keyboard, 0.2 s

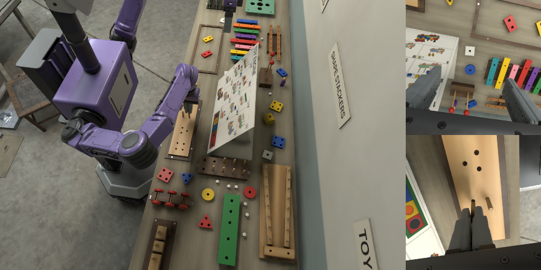R -54 864 622, 0 100 0, -99 0 15, 7. L 113 647 919, 0 100 0, 14 0 99, 94. Base. Camera 950, 1 87 50, 100 -1 0

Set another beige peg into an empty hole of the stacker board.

R> f4 x7
